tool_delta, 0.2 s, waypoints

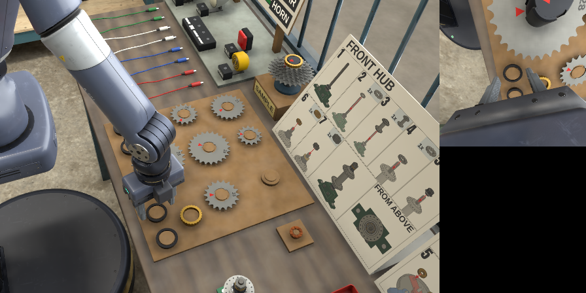R -80 792 484, 0 100 1, 81 0 58, 58. Base. Camera 828, 5 77 63, 100 -7 0

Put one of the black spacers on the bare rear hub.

R500500511500499501500 B500500500
